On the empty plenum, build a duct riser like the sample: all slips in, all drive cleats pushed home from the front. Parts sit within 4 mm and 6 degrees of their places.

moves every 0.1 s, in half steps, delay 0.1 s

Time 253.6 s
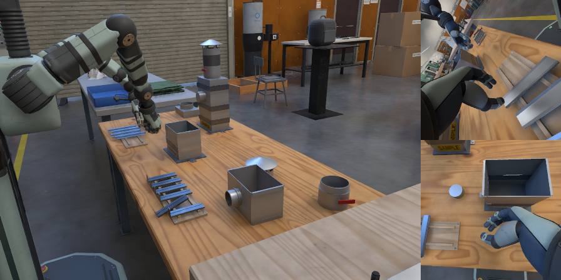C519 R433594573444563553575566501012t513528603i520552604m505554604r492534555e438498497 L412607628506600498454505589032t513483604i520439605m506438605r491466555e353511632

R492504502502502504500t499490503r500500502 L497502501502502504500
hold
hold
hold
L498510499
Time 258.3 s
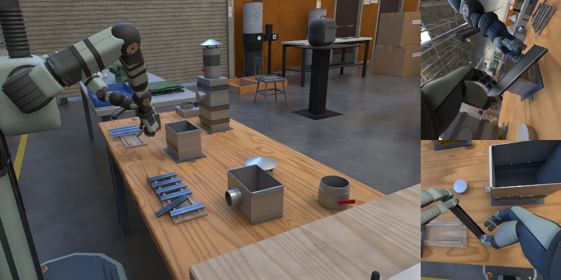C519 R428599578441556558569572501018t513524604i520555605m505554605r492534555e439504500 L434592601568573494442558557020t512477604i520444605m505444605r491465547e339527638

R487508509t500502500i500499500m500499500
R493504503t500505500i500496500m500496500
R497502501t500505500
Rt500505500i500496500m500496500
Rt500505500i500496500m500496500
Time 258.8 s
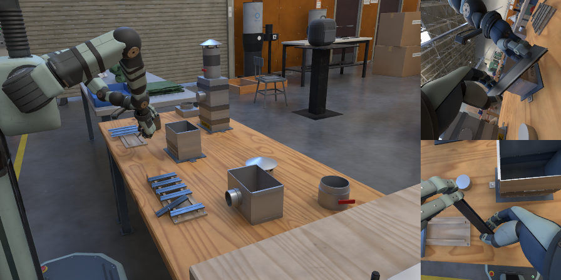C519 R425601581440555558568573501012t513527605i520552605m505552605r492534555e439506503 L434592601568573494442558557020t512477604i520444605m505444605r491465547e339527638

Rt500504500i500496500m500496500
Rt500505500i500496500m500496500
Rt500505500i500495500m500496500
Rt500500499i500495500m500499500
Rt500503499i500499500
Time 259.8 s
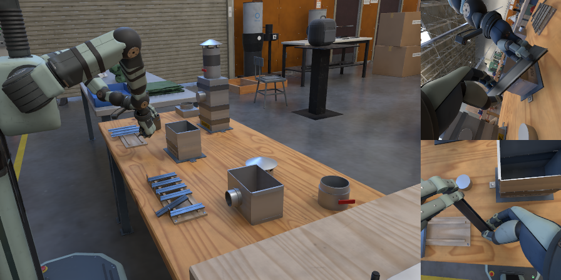C519 R425601581440555558568573501000t513534604i520546605m505546605r492534553e439506503 L434592601568573494442558557021t512477604i520444605m505444605r491464547e339527638

Rm499493497r500500498 Li500499500m500499500
Rt501513495r500500498 Lt500501500i500499500m500499500
R500498496501500498500 L497494498i500499500m500499500
R510506495499498497500r500500498 L486482500t500504500i500496500m500496500
R524508492499496494500 L472468503502500501500
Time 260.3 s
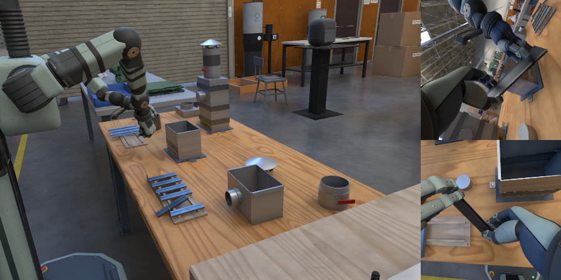C519 R425602581440555558569573502000t513534604i520546605m505546605r492534551e439506503 L433592601568573494442558557025t512479604i520441605m505442605r491465547e338527638

R529490485496494488500 L463458514505504508500i500498500r500501503
R531466477492490479500i498492497m500494497r500501498 L460454529506510516500m500499500r500501504
R533452474491484473500 L463460543508516524500r500500506e437478491
R536448473489484472500 L468476553509520530500r500501505
R539448473489484472500 L471500557510520533500r500500504
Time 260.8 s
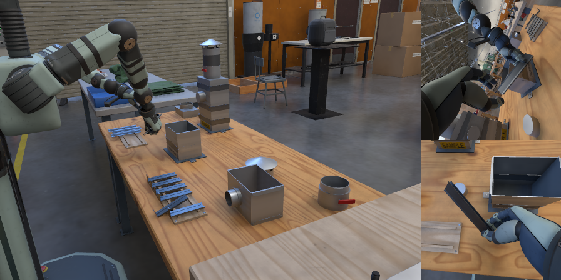C519 R433597576445567550579562504000t513534604i520547605m505546605r492535548e436499502 L424582607559580493441550563031t512482604i520439605m505438605r491466551e321522636

R541450474489484472500r500501499 L472520558512520534500
R546454477489484472500 L473538557513520532500r500500502
R551460480489482472500 L472552555513520532500r500500501
R557468484489482472500 L470560554511518531500
R567476488491484470500 L472562555511518531500
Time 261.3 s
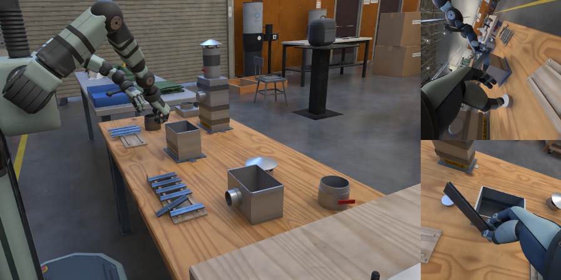C519 R444586570457583536590542512000t513534604i520547605m505546605r492536547e428487500 L416588622534594493442527577032t512483604i520439605m505438605r491466555e329512635

R572484491491484470500 L474560552512520529500
R580486494491484470500 L476558549512518529500
R583490496489484472500 L480546539509514523500
R583494496489484472500 L483532527506510516500
R579496496489484472500 L489518514504506509500
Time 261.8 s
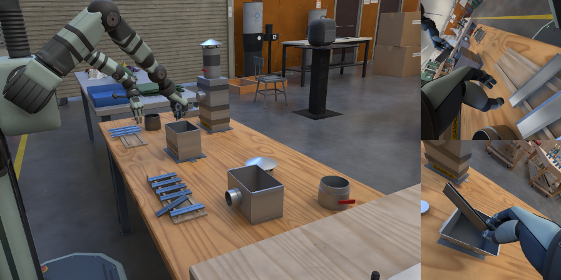C519 R465582568477595522596517524000t513534604i520547605m505546605r492536547e426487503 L408606637506600499453504588032t512483604i520439605m505438605r491466555e348513634

R570498498493484474500 L495506504502502504500
R547512497495490482500
R524528496498496492500 L498498499
R508524498500498496500
R501510498
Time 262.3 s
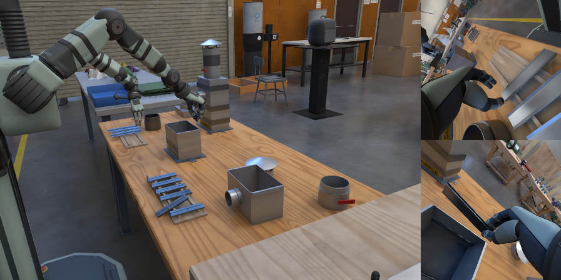C519 R485585568496599512594499535000t513534604i520546605m505546605r492536547e428493508 L406609640500600501456499590032t512483604i520439605m505438605r491466555e351514633

hold
R498498496
hold
hold
R498502499497492498500 L499510497
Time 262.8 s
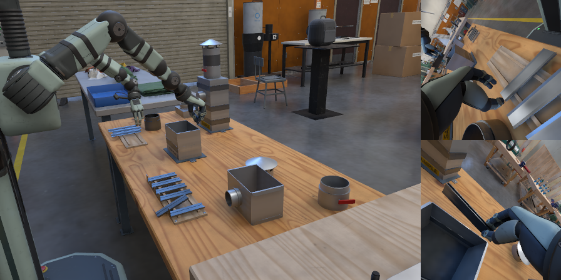C519 R485586568497599512593498536000t513534604i520546605m505546605r492536547e428494508 L406609640500600501456499590032t512483604i520439605m505438605r491466555e351514633

R497506498494484494500 L498522496
R497508498493482493500 L498532496500502500500
R497508498493484493500 L500534496
R498506496494490494500 L499528497
R498506496495496497500 L499518497t501499500i500502500m500502500
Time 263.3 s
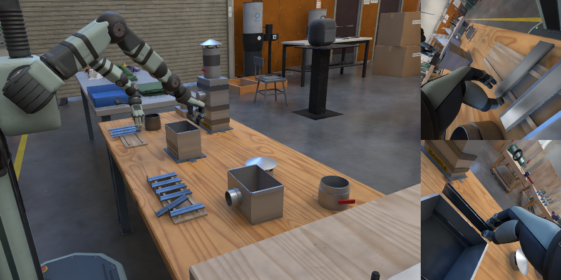C519 R485588568501600506588496548000t513534604i520546605m505546605r492536547e428495509 L406617640500600501457499590032t512483604i520439605m505438605r491466555e354519634

R497508498 L499508497t501495500i500505500m500505500
R498508499 Li500505500m500505500
R499506497 Lt500496500i500505500m500505500
R499506497 Lt500496500m500505500
R498506499 Lt499500500i499501500m500501500
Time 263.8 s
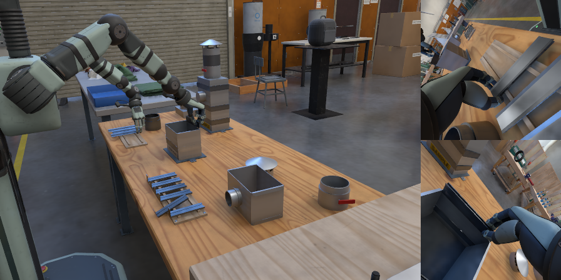C519 R485591568502600504587496549000t513534604i520546605m505546605r492536547e428497511 L406619640500600501457499590024t513479605i520443606m505443606r491466555e355521634

R498504499 Lt500492498i499504499m500503498r500500499
R498504499 Lt501484496i499507498m500506497r500500497
R499508497503500502500 Lt502479493i499510497m499509496
R500510496505500503500 Lt502481494
R499510494506500502500 Lt502481494i498511497m499510497r500500498
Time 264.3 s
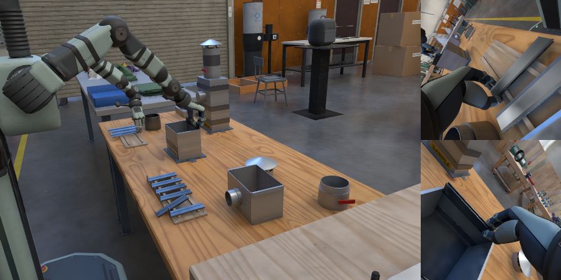C519 R484593568502600505587496548000t513534604i520546605m505546605r492536547e429498511 L406619640500600501457499590021t513477604i520444605m506444605r491466553e355521634

R498508496506500502500 Lr500500498
R499506497 Lr500500498
R499504497502500501500
Lr500500498
hold
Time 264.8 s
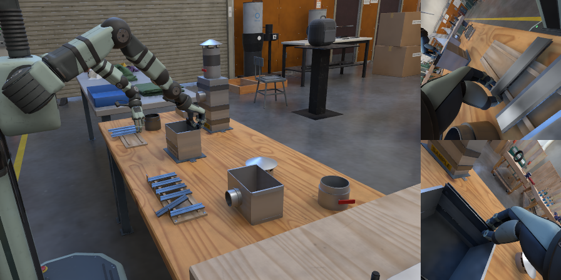C519 R485595568500600509588495548000t513534604i520546605m505545605r492536547e431499510 L406619640500600501457499590020t513477604i519445605m505445605r491466550e355521634

hold
R500502496 L499478497r500499498
L499456497
R499502494 L501438491499494494500
Rt501510497i498494498m500496499 L504430483495490485500e446468506
R498500496t500503499i499498499m500499499 L508432477493486477500t501481494r500499499e430482510
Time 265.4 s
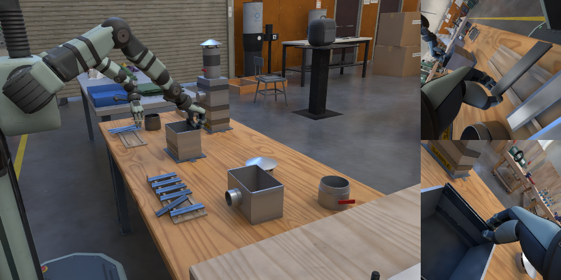C519 R485595568500600509587495548000t513534604i520546605m505545605r492536547e431499510 L406609639503600500454502589020t513477604i519445606m505445605r491465548e351515634

R498500496t500499500i500501500m500501500 L513440473491482473500
L514448471491480470500
Rt500499500m500501500 L512452470489480469500
Rt500499500i500501500 L512458470489480469500
R499494497m500501500 L512464470490480467500
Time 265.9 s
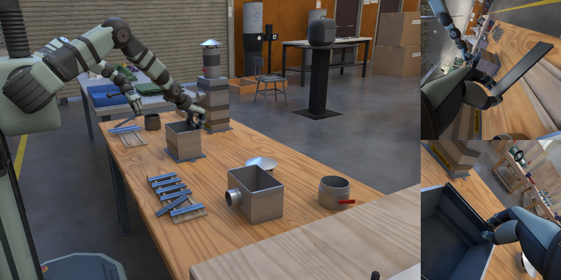C519 R485595567500600509588496548003t513532605i520548605m505547605r492536547e431499509 L411594632531595495443523579020t512477604i519445605m505445605r491464547e330514636

R499478497t500495500i500505500m500504500 L511472471491480470500
R497460498502502501500t500493500i500506500m500507500r500499504 L511476471491480470500
R476450504503506507500 L512478470490480467500
R452452512505508515500r500499504 L511478469490480467500
R428470520508512521500r500499505 L511480469491480470500
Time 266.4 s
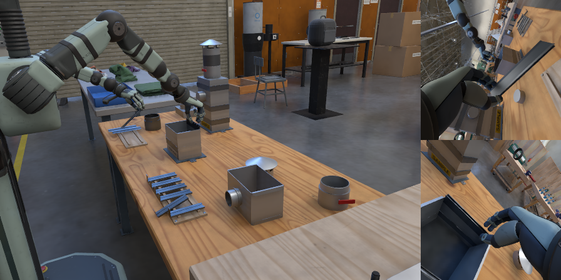C519 R482588568498599510589497546015t513526605i520553605m505553605r492535549e428494508 L415588625556583495439545565020t512477604i519445605m505445605r491464547e312527635

R409488527511518528500 L512480470491480470500
R403496528511520531500r500499504 L512480470492480469500
R402496527511518531500 L512480470492480469500
R399498528511518531500r500500501 L512480470491480470500
R402498527511520531500 L511480471491482470500
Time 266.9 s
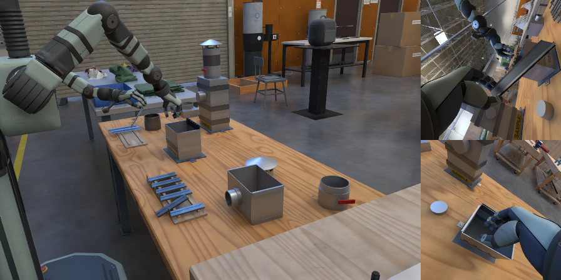C519 R455583577473593523593519532018t513525604i520554605m505555605r492533555e424488507 L421582617579561503445569547020t512477604i519445605m505445605r491464547e311532635

R402498527512518529500 L508484477492486476500
R410498526511516528500 L505488482495490482500
R425498521507514523500 L502490489498492489500
R445498515506510516500 L502494494
R467498507504506509500 L500498496499500497500
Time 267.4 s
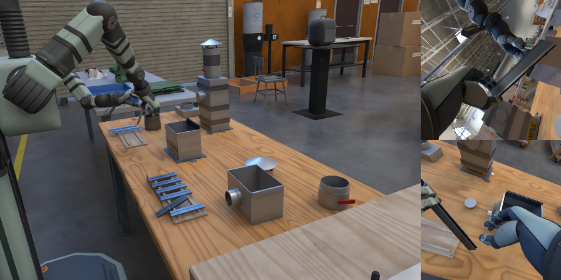C519 R431582585455582536589540520018t513525604i520554605m505555605r492534555e422487508 L423578613587548510453580538020t512477604i519445605m505445605r491464547e323533638

R487498501502502504500 L499498497
R497498498502500501500
hold
hold
hold
R491506499500502504500
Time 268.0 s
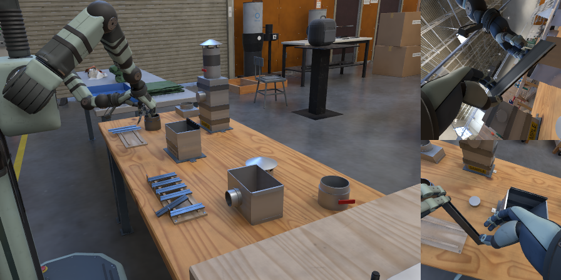C519 R428582585453580538588543519018t513525604i520554605m505555605r492534555e422488508 L423578613588547509454580538020t512477604i519445605m505445605r491464547e324533638

R482516503502506508500
R479522508502504508500
R482524510
R486518507
R491512504t500502500i500498500m500499500
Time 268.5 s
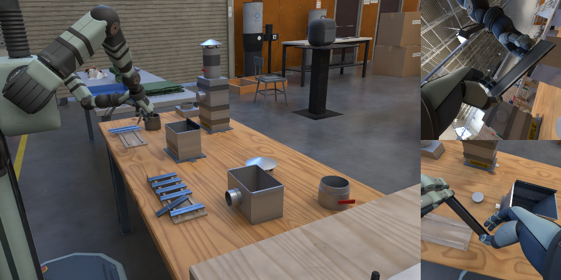C519 R424586587450577540587547517018t513525604i520554605m505555605r492534555e423491511 L423578613588547509453580538020t512477604i519445605m505445605r491464547e324533638

R494506501t500505500i500495500m500496500
Ri500495500
R499498497500502500500t500505500i500495500m500496500
R499498497t500505500i500494500m500495500
Ri500494500
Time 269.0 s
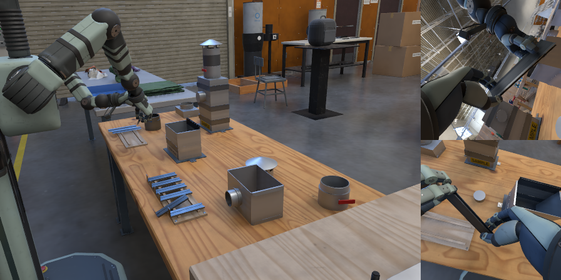C519 R423588588451577540587547516009t513529605i520550605m505551605r492534555e423492512 L423578613588547509454580538020t512477604i519445605m505445605r491464547e324533638

Rt499505500i500494500m500495500
Rt499500500i500499499m500495500
Ri499499499m500495500
Rt500506498i499496498m500499499
Rt501513496i499494498m499499498r500500499
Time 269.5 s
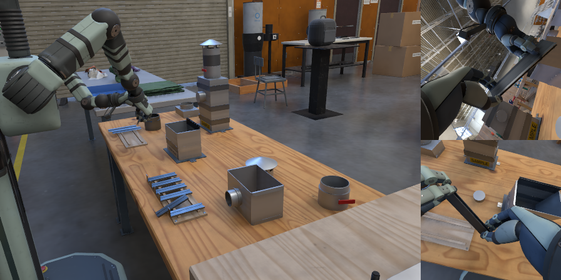C519 R423588588451577540587547516002t513530605i520545606m506545606r492534555e423492512 L423578613588547509454580538020t512477604i519445605m505445605r491464547e324533638

Rt502518494i498491498m499497497r500500497 Lt502485496i500507498m500507497
Rt502517494i497491497m499495497 Lt501495499i500503499m500503499
Ri497490496m500494497 L498496496t500501500i500499500m500499500
Rr500500498
Rr500500498 Li499499500m500499500
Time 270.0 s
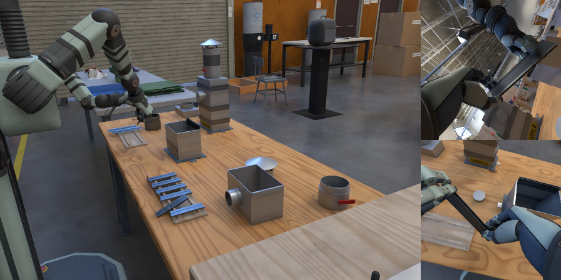C519 R423588588451577540587547516000t513533605i520545606m505546605r492534553e423492512 L423578613588547509453580538022t512479604i520444605m505444605r491464547e324533638

Rr500500498 Lt500500499i500499500m500499500
R501498498 L497498498t500502500i500497500m500497500
R513496499501498498500r500500498 L483490496t500506500i500493500m500493500r500501502
R528490494499498497500 L470482495t501507500r500502505
R536468480496494491500 L463480495t501505500i500496500r500502507
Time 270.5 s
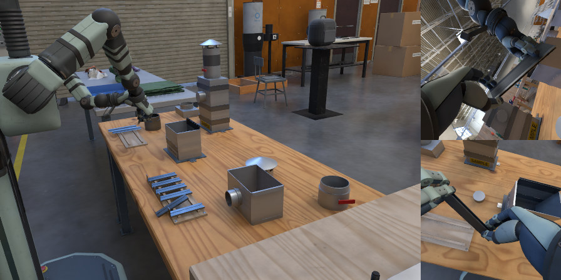C519 R424588589451577540587547516000t513533605i521544606m506546605r492534550e423492512 L422577613588547509453580538028t511482604i519441606m505440606r491464547e321533637

R541448465495490482500t502515494r500501498 L464480493t501501500
R548458450493486474500 L477486492i501500500r500500504
R558480442492484469500
R567494440490484467500
R568498442489484469500i497490496r500501499 Lr500500501
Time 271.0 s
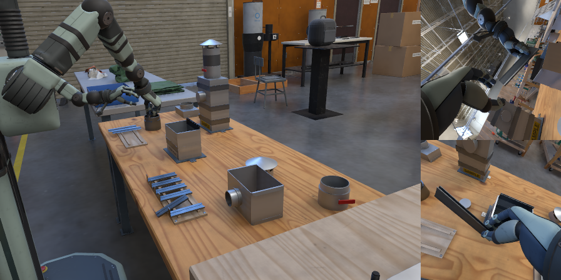C519 R435580580461586532592533522000t513533605i521544606m506546605r492535548e421484505 L414574612588547509453580538036t512485604i520437606m505436606r491466554e303539632

R564498441489482469500
R560496439490482467500
R557498441492484469500
R553502446492486471500
R539518461494490480500
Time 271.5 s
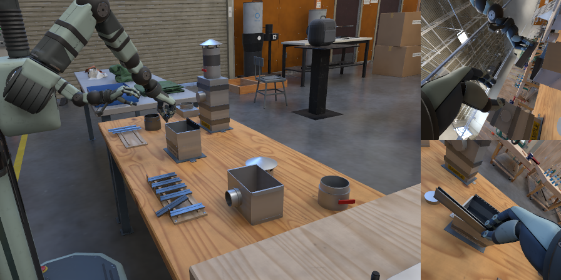C519 R456581562488598518593505537000t512533605i520544606m506546605r492536547e420480501 L415574612588547509453580538036t512485604i520437606m505436606r491466555e303539632

R521530478496494488500
R508526491
R500512496
hold
hold
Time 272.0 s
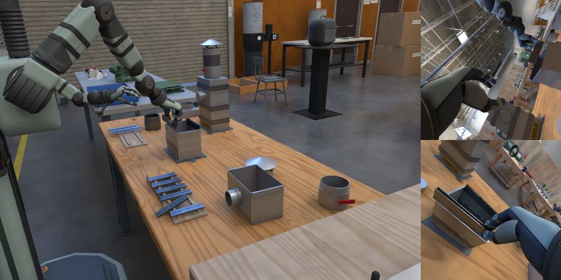C519 R462586557497599514591497542000t512533605i520544606m506546605r492536547e422483502 L415574612588547509453580538036t512485604i520437606m505436606r491466555e303539632

hold
hold
R502500501494508498500
R501502503486514496500t504515494i497490496m499495498
R498506503486510496500
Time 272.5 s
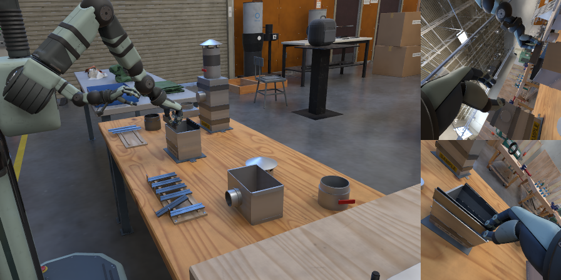C519 R463587557499599510592497538000t512533605i520544606m506546605r492536547e421483503 L415574612588547509453580538036t512485604i520437606m505436606r491466555e303539632

R497506501492502497500
R499508497e510510504
R500508496e518510497
R499508497e517512496
R498506499e514512497
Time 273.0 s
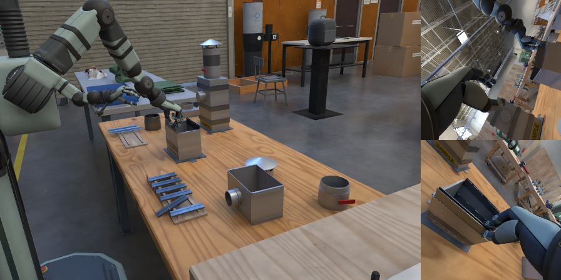C519 R463589557500600505593498536000t513533605i520544606m505546605r492536547e421485508 L415574612588547509453580538036t512485604i520437606m505436606r491466555e304538632

R496506500e509510501
R498504499e505508503
R499506497
R499508497503500502500
R499512497505500503500
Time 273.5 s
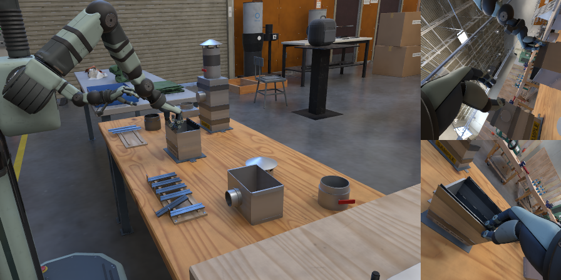C519 R462591557501600505593498536000t513533605i520544606m505546605r492536547e423487507 L415574612588547509453580538036t512485604i520437606m505436606r491466555e303539632

R500512496506500502500
R500510496506500502500
R500506496
hold
R499506497
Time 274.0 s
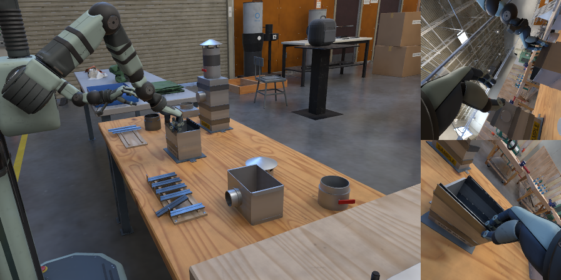C519 R463593557499600510593498536000t513532605i520544606m505545605r492536547e425489506 L415574612588547509453580538036t512485604i520437606m505436606r491466555e304539632

hold
hold
R499486497
R499468497
R498462499498500496500
R496468495495500492500
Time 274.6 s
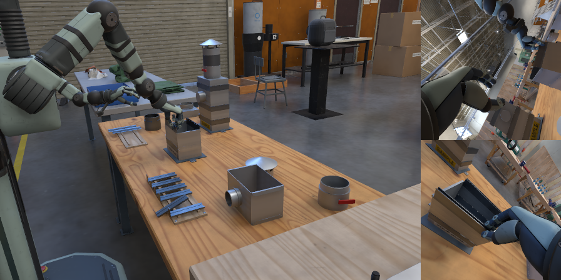C519 R463589557499600509593498536000t513532605i520544606m505545605r492536547e424487505 L415574612588547509453580538036t512485604i520437606m505436606r491466555e304539632

R498480496497500493500
hold
hold
Rt503515495i498489496
hold
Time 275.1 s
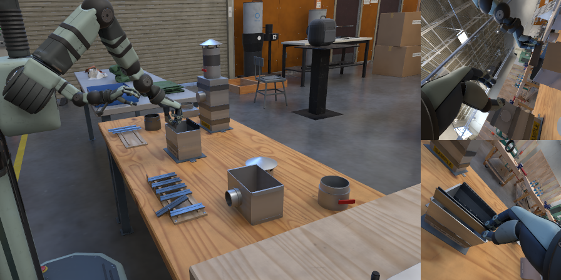C519 R463586557502600507593495536000t513532605i520544606m505545605r492536547e421484505 L415574612588547509453580538036t512485604i520437606m505436606r491466555e304539632

R498502496
R498508496498498499500
R499510497497498498500
R501508498
R499508497
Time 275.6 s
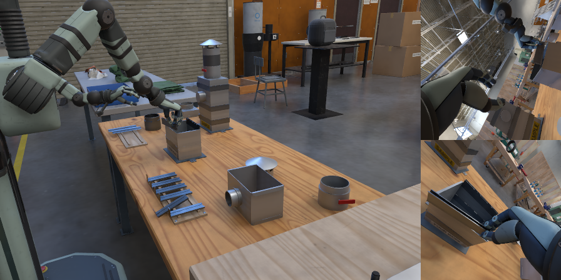C519 R463588557503600506593495537000t512532605i521542606m505546605r492536547e421485506 L415574612588547509453580538036t512485604i520437606m505436606r491466555e303539632

R499508497
R499506497
R498506499
R496506500
R498506499502498501500
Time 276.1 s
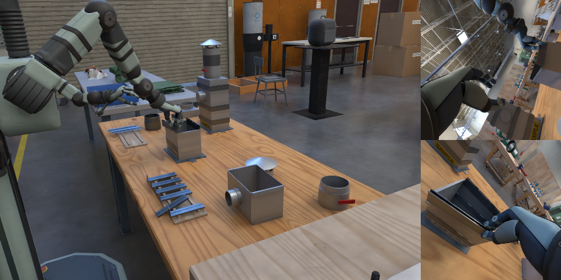C519 R463590557503600506593495537000t512532605i521542606m505546605r492536547e422487507 L415574612588547509453580538036t512485604i520437606m505436606r491466555e303539632

R499508497
R499512494504500500500
R498498499500500500500
hold
hold
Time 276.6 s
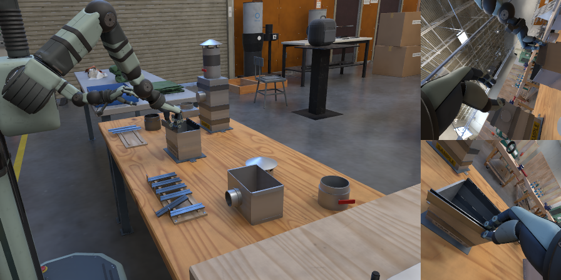C519 R463590558503600506593495537000t512532605i521542606m505546605r492536547e422487507 L415574612588547509453580538036t512485604i520437606m505436606r491466555e304539632

hold
Rt505516494i496490495m500496498
hold
R498490496503502502500
R498474496506502502500
